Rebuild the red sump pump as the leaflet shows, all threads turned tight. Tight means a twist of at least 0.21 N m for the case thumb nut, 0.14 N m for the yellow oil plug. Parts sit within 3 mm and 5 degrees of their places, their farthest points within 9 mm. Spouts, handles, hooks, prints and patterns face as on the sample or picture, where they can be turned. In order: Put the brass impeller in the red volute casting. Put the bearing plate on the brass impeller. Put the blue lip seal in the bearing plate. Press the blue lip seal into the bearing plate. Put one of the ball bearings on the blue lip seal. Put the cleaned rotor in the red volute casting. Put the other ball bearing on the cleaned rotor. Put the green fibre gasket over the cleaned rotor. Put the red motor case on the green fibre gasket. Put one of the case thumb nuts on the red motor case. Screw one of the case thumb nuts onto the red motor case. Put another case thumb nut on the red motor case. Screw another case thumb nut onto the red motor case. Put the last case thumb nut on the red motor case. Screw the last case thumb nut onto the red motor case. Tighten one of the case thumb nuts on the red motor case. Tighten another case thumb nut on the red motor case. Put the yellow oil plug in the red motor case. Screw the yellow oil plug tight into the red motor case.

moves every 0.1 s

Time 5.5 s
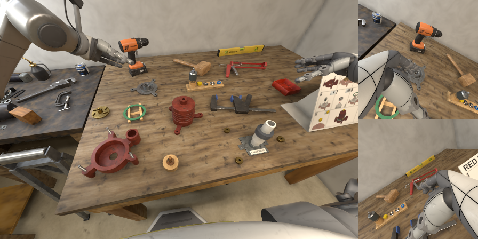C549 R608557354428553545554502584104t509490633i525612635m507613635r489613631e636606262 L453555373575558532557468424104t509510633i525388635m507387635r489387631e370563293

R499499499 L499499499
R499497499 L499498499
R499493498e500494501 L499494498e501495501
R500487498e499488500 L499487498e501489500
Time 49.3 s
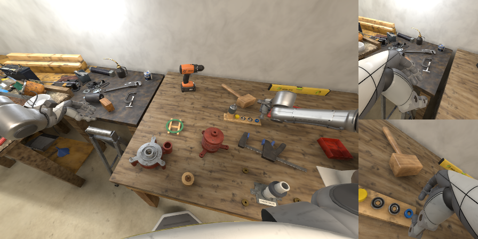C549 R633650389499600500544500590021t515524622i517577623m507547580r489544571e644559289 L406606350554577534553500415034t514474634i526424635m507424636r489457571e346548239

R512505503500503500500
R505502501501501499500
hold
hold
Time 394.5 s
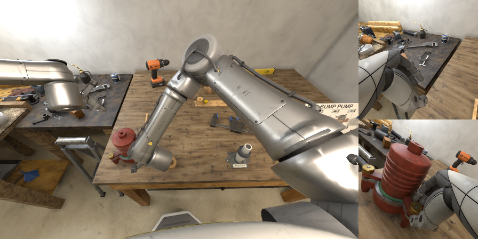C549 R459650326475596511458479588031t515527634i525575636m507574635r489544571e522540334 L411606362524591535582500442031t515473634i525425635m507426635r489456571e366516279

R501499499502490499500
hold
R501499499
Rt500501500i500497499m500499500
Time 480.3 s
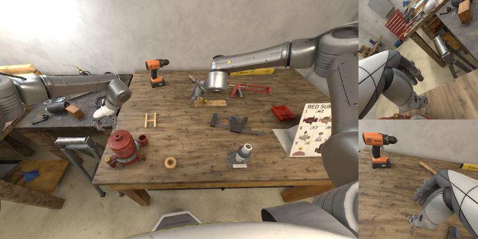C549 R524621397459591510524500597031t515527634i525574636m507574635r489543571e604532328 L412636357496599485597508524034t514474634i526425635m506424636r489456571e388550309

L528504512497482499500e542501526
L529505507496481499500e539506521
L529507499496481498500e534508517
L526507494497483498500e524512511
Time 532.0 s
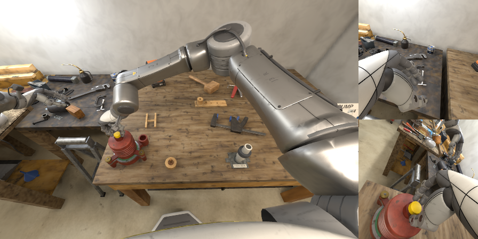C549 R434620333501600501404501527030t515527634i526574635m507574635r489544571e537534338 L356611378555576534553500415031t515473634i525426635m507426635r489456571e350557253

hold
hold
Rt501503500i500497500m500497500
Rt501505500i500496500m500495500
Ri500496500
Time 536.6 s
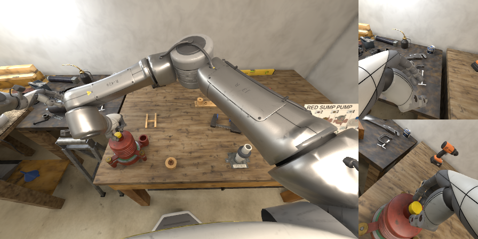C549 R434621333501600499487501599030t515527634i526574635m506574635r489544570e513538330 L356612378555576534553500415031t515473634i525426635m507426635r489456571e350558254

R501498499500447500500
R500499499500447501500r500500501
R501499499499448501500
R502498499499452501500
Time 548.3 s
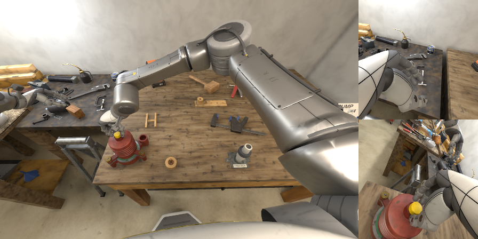C549 R434620333501600500404501527031t515527634i526574635m506575635r489544571e537534338 L356611378555576534553500415031t515473634i525426635m507426635r489456571e350557253

Rt501504500i500495500m500495500
Rm500495500
Rt501504500i500496500m500496500
Ri499499499m500498499
Rt501508498i499497499m500496498r500500497
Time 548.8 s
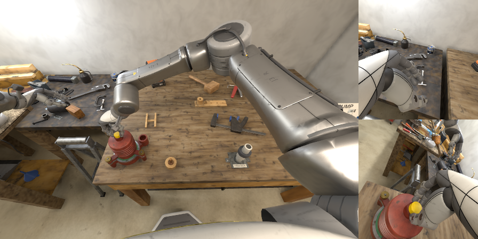C549 R434620333500600500404501528023t515531634i526570635m506570636r489544571e537534338 L356611378555576534553500415031t515473634i525426635m507426635r489456571e350557253

Rt501514496i499495498m500494497
Rt501513496r500500497
Rt501513496i499494498m500494498r500500497e500508501
Rt501512497r500500497e502515502
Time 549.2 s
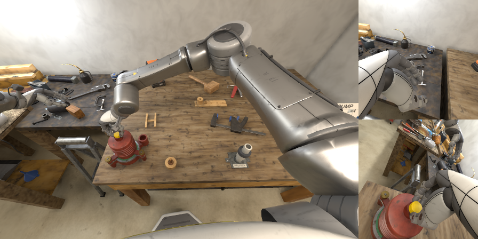C549 R434620333501600500404501528020t516533634i526569635m506568634r489544568e537535338 L356611378555576534553500415031t515473634i525426635m507426635r489456571e350557253

Rt500512497i499494499r500500497e505521503
R501499498500506500500t501513496r500500497e502521502
R502500498500524500500t500513496r500501497e493509499
R502499498500539500500t500513496r500501497
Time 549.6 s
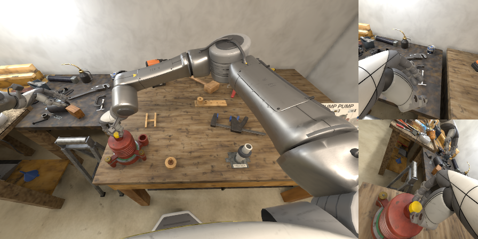C549 R434620333501600499409501542017t516535633i525569635m507567634r489544564e538541339 L356611378555577534553500415031t515473634i525426635m507426635r489456571e350557253

R500499498501547500500t500510497i499493498r500501497
R500499498501552499500t500511497r500501498
R501499498501554499500t500512497
R501499499501554499500t500513497i499494498r500502499
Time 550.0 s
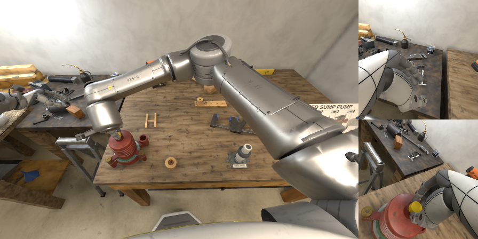C549 R434621333500600498463501593019t516533634i526569635m506568635r489545561e523540334 L356612378555576534553500415031t515473634i525426635m507426635r489456571e350558254

R501499499501554499500t500513496
R501499499501554499500t500514496
R501499499501553499500t500514496e462525476
R501499499501551499500t500514496
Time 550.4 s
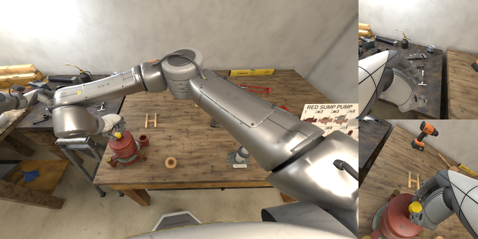C549 R434620333499600499541502591019t516532634i526569635m506568635r489547560e506546326 L356612378555576534553500415031t515473634i525426635m507426635r489456571e350557254

R502499499501534499500t500513496
Rt500513496
R502499499501502500500t500513496
Rt500513496
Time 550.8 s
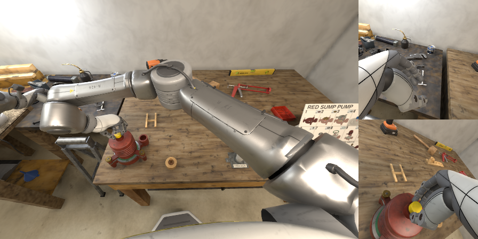C549 R435620333500600499566501575019t516532634i526569635m506568635r489547560e501549322 L356611378555576534553500415031t515473634i525426635m507426635r489456571e351557254

Rt500513497
Rt500508498i499497499m500497499
Rt500502500i500499500m500499500
Rt500501500i500499500m500500499
Rt500500499i500500499m500500499
Ri500500499m500501499
Rt500500499i500501500m500501500
Rt500499500i500503501m500503501
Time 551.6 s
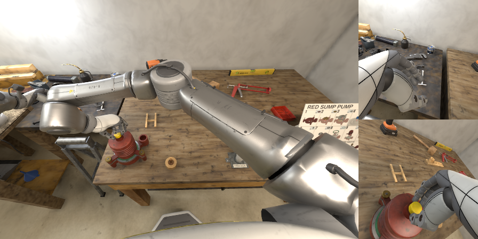C549 R434620333500600500566500575023t515530633i526570635m506569634r489547560e501549321 L356611378555576534553500415031t515473634i525426635m507426635r489456571e351557254

hold
R501499499500494500500i500501500m500502500e500491500
R501499499500474500500e509477508 Le501503503
R502499499500455500500i500501500m500502500r500498504
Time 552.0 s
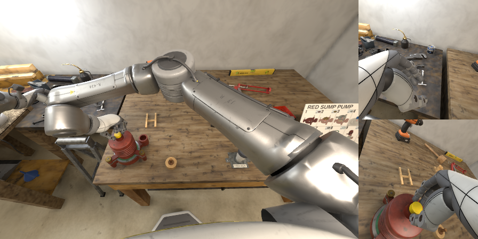C549 R434620333500600500544500590026t515529633i526571635m506571634r489547560e503544323 L356611378555576534553500415031t515473634i525426635m507426635r489456571e351557254

R503499499500448500500e534485522
R502498500500447501500t500499500r500499505
R501498500499447501500i500501500m500501500r500499505
R501499499499447500500t500498500r500499505
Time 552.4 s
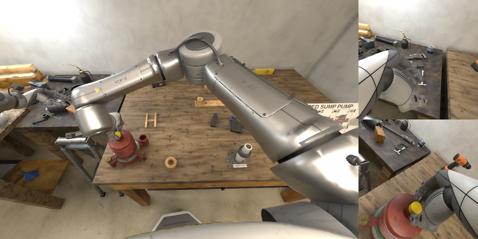C549 R434620333501600500466501594028t515529633i526573635m506573635r489545567e518537332 L356611378555576534553500415031t515473634i525426635m507426635r489456571e350557254

R501499499499447500500i500501500m500501500r500499505
R501499499499448501500t500499501m500501501r500499503
R502499499499453501500
R502499499499457501500r500500501e523504507
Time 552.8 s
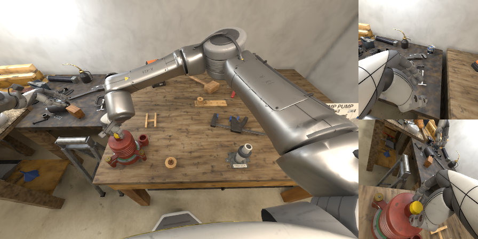C549 R434620333502600500415502552030t515527634i526574635m507574635r489543571e534537338 L356611378555576534553500415031t515473634i525426635m507426635r489456571e350557254

R500498500499470502500e512499503
R499498501499487502500
hold
hold
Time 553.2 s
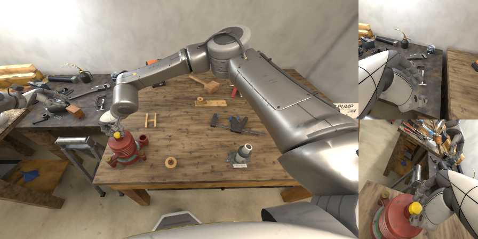C549 R434620333501600500404501527030t515527634i526574635m506574636r489544571e538536339 L356611378555576534553500415031t515473634i525426635m507426635r489456571e350557253

Rt500501500m500499500
Rt501505500i500497500m500496500
Rt501506500i500496500m500494500
Ri500496500
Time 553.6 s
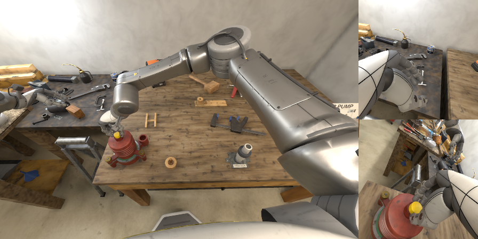C549 R434620333501600500404501527023t515531635i526571635m506570636r489544571e538536339 L356611378555576534553500415031t515473634i525426635m507426635r489456571e350557253

Rt500500499i500496500m500494499
Ri500496500m500499499
Ri500495500
Rt500503500i499500500m500498499
Rt501514497i499496498m500493498r500500498
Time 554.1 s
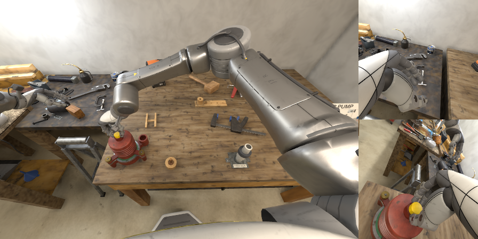C549 R434620333501600500404501527023t515529634i526567636m506569635r489544571e538537339 L356611378555576534553500415031t515473634i525426635m507426635r489456571e350557253

Rt502522494i498492497m500489496r500500497
R502499499t502521494r500500497
Rt502520494m500488495r500500497
Rt502519494r500500497
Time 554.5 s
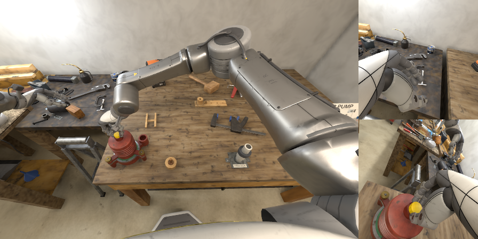C549 R434620333501600500404501527020t515532634i526567635m507569636r489544567e538537339 L356611378555576534553500415031t515473634i525426635m507426635r489456571e350557253

Rt502519494r500500497
Rt501519494r500500497e504515502
Rt501519494r500501497e507524503
R502499498500509500500t502521493i499491497m499487494r500501497e501514501
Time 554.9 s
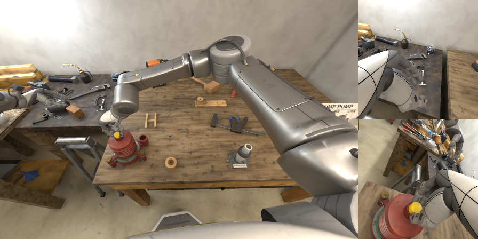C549 R434620333500600500404501529020t515532634i526567635m507570636r489544564e540541339 L356611378555576534553500415031t515473634i525426635m507426635r489456571e350557254

R502500498500522500500t502523492i498490497m499485494r500501497
R502500499500531500500t502524491i498489496m499484493
R502499499501534500500t502527490i498488496m499482492r500501498
R502499499501534499500t502527490
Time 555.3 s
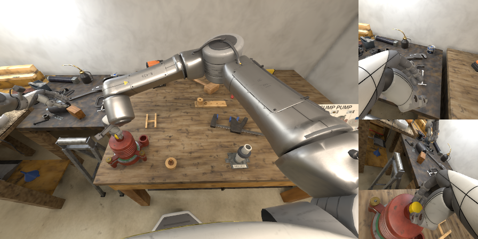C549 R434622333500600500427500568020t516532634i526567635m507570636r489545561e534540338 L356613378555576534553500415031t515473634i525426635m507426635r489456571e350558254

R502499499500533499500t502527490r499502499
R501499499500534499500t502527491
R501499499501534499500t502526491
R502499498501533499500t502527490i498489496
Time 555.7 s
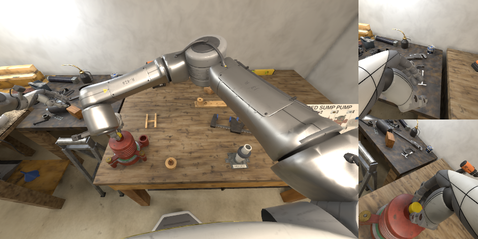C549 R434622333500600500469500595020t515532634i526566635m508570636r488547560e522540334 L356613378555576534553500415031t515473634i525426635m507426635r489456571e350558254

R502499498500533499500t503527490
R502499498500533500500t503527490
R502499498500533500500t503527490i498490497m498481491e470503483
R501499499500533499500t503527491
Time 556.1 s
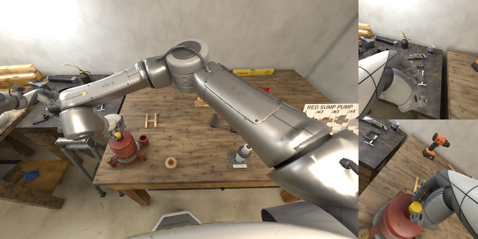C549 R434621333499600500513501599020t516532634i527567635m507569636r488547560e511540328 L356612378555576534553500415031t515473634i525426635m507426635r489456571e350557254

R501499499500533499500t503527491
R501499499500533500500t503527490e477518486
R502499498500533500500t503527490e480524486 Le501504505
R502499498500524500500t503527490
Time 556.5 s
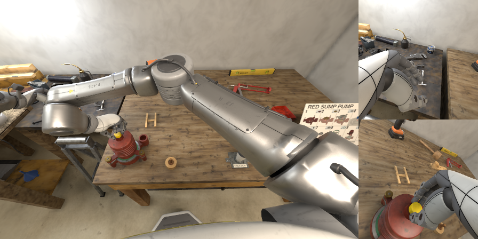C549 R434620333500600500559500581020t515532634i526566635m508570636r488547560e502546322 L356611378555576534553500415031t515473634i525426635m507426635r489456571e351556254

R502499498500511500500t503528490
Rt503527490e497506497
Rt503527490
Rt503527490
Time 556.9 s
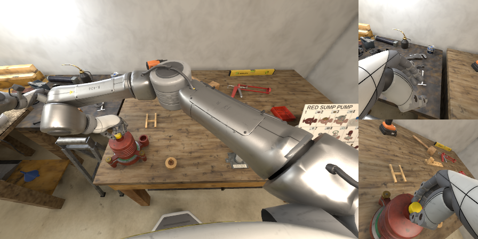C549 R434621333500600500567500574020t515532634i526566635m507569636r488547560e500550321 L356612378555576534553500415031t515473634i525426635m507426635r489456571e350557254

Rt503526491m499483492
Rt501513497i499495499m499492497
Rt500499500i499500500m501500500
Ri500501500m500501500
Rt500499500
Ri500501500m500502500
Rt500499500i500502500m500502500
Rt499496500i500506500m500505500r500499501
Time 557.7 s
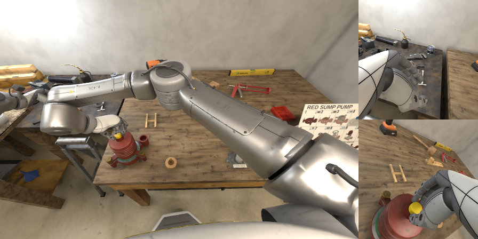C549 R434621333500600500567500575024t515529634i527569635m507571636r488547560e500549321 L356612378555576534553500415031t515473634i525426635m507426635r489456571e351557254

Rm500503500r500498505
Rt500498500i499504500
Rr501499506
Rt500501500m500500499r501499506
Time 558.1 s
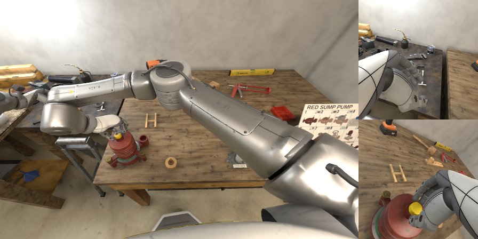C549 R434621333500600500567500575032t515526634i526574635m507574636r489545565e500549321 L356612378555576534553500415031t515473634i525426635m507426635r489456571e350557254

hold
Rr500499504
hold
hold
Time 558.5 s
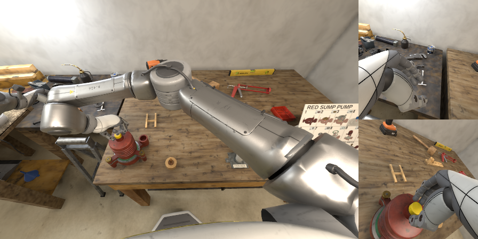C549 R434621333500600500567500575031t515527634i526574635m507574635r489544571e501549321 L356612378555576534553500415031t515473634i525426635m507426635r489456571e350557254

R501499499500486500500e503489503
R501499499500466500500
R502499499500453500500
R503499499499450500500
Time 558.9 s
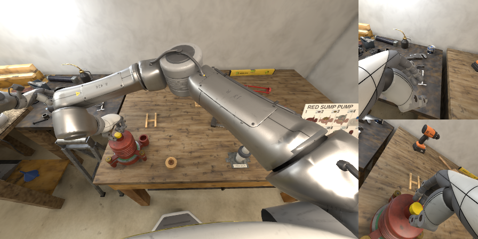C549 R434621333501600500520500598031t515527634i526574635m507574635r489544571e507542326 L356611378555576534553500415031t515473634i525426635m507426635r489456571e351557254

R503499499499449501500e538491522
R501498499499449501500
R501499499499449501500
R501499499500450501500
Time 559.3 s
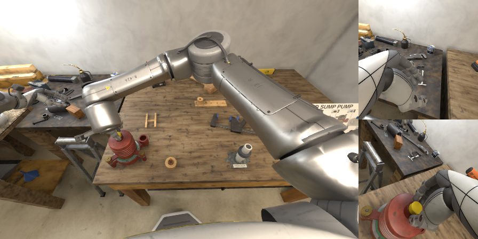C549 R434621333501600500445501584031t515527634i526574635m507574635r489544571e524538335 L356611378555576534553500415031t515473634i525426635m507426635r489456571e350557254

R501499499500450501500
R502499499499451500500
R501499501499463501500
R500498502499483502500e511505503
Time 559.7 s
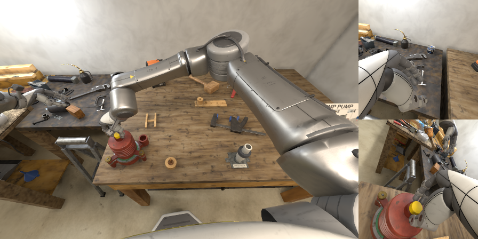C549 R434621333502600501408501539031t515527634i526574635m507574635r489544571e537539339 L356611378555576534553500415031t515473634i525426635m507426635r489456571e350557254

hold
R501499498499500501500
R501499498
hold
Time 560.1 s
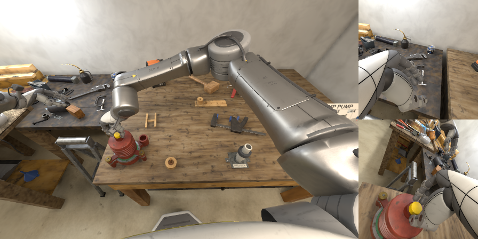C549 R434620333500600500407500535031t515527634i526574635m507574635r489544571e538538339 L356611378555576534553500415031t515473634i525426635m507426635r489456571e350557254

R502499499500500500500t501504500i500497500m500497500
R501499499t501506500i500495500m500496500
Ri500495500m500496500
Rt500502500i500495500m500496500
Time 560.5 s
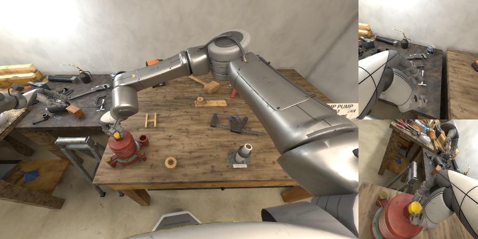C549 R434620333500600500406500535023t515530635i526570636m507570635r489544571e538539339 L356611378555576534553500415031t515473634i525426635m507426635r489456571e350557254

Rt500500499i500495500m500496500
Ri500499500m500498501
Rt501514496i499495498m499496498r500500499
Rt503525493i498491497m499492496r500500497
Rt503525493i498490497m499491496
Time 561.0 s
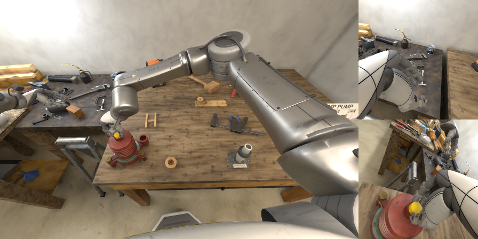C549 R434620333500600500406500535021t515532634i525568635m506570635r489544569e538539339 L356611378555576534553500415031t515473634i525426635m507426635r489456571e350557253

Rt502524493m500490496r500500497
Rt502525491i498488496m500487494r500500497
Rt503528490i498486495m500485493r500500497
Rt503529489i498485495r500500497e499507500
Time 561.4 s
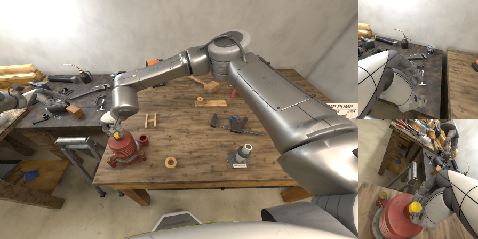C549 R434620333500600500406500535020t516532634i526568635m507570636r489544566e538538339 L356611378555576534553500415031t515473634i525426635m507426635r489456571e350557254

Rt503529489m499485493r500501497e503517502
Rt503530488r500501497e505522503 Le501505505
R501499499500506500500t503530489m499484493r500501497
R502499499500519500500t503531488
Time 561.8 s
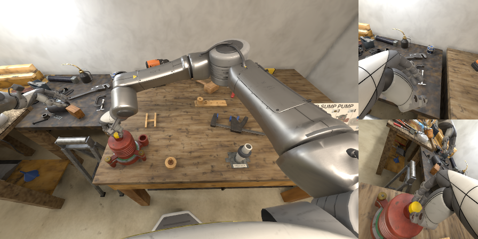C549 R434620333500600499409500542020t516532634i526567635m507570636r489545562e539544339 L356611378555576534553500415031t515473634i525426635m507426635r489456571e350557253

R501499499500529500500t503530489r500501498
R501499499500532500500t503530488m499483492
R501499499500532499500t503530488i498487495r500502499
R501499499501532499500t503530488m499484492
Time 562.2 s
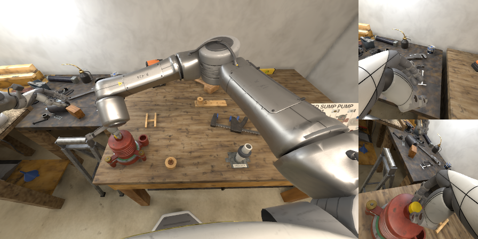C549 R434620333500600499434501575020t516532634i526567635m508570636r489546560e531541338 L356611378555576534553500415031t515473634i525426635m507426635r489456571e350557254

R501499499501532499500t503530488
R501499499500532499500t503530488
R501499499500532499500t503531488
R502499499500532499500t503531488
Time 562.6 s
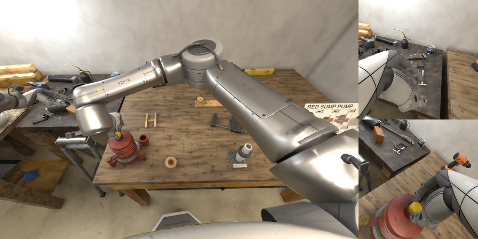C549 R434620333500600499482501598020t515532634i526567635m508571636r489547560e520541333 L356611378555576534553500415031t515473634i525426635m507426635r489456571e350557254

R502499499500532499500t503531488e473512487
R501499499501532499500t503531488
R501499499500532500500t503530488e471504484
R502499499500532500500t503531488e471499483
